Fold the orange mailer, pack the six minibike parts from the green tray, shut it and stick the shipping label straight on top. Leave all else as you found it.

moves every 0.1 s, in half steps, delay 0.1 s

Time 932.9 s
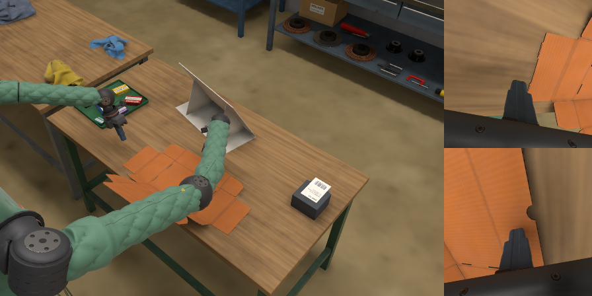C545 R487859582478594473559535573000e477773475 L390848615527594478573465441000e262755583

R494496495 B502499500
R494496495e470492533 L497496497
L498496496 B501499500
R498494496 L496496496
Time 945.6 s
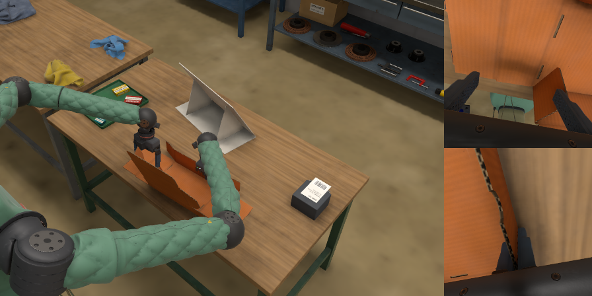C545 R487861567500600499561501579003e502778443 L421845581493597477580491440110e302757588

L534480593500500494500e554500498
L540490593509500490500e555502496
L543494593515500487500e554504495
L544498591516500488500e556506492
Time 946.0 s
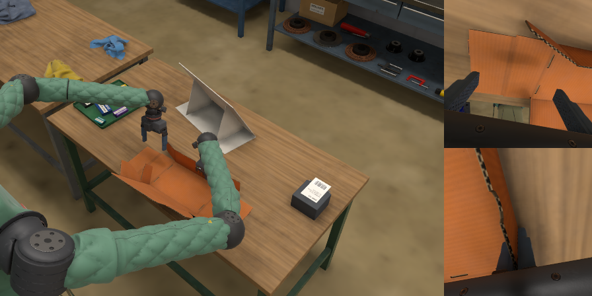C545 R487861567500600499561501579003e502778443 L428841601496596474579487441110e310755588

L539512579515500489500e559514489
L530530560511498491500
L517560532508500494500
L502582510
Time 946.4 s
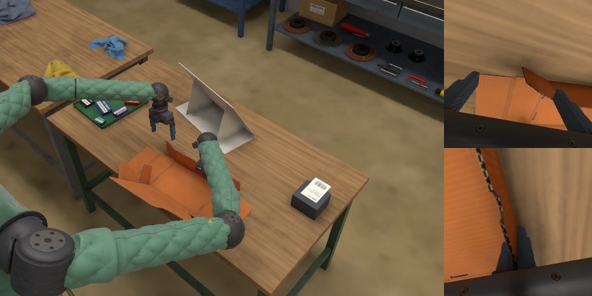C545 R487861567500600499561501579003e502778443 L436844618504598482579486440110e317756587

L481578494503500500500
L461550483e493528493
L442524463504500501500e460510502
L436502439504500504500e449500505
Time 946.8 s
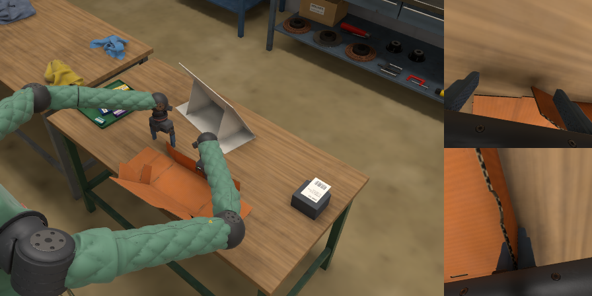C545 R487861567500600499561501579003e502778443 L433859619504599484579486440110e317763585

L452492419505500507500e462498503
L484492407505502507500e497504500
L524492408506502508500e537506495
L553492421506502508500e572508492
